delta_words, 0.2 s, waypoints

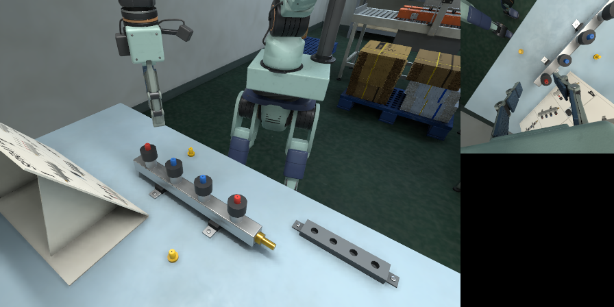R -166 300 525, -1 100 -1, 33 -1 -94, 80. Base. Camera 496, 2 63 77, 100 -3 0

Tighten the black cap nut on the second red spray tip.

R right 19 up 6 away 19 tipaway 1 B500500500
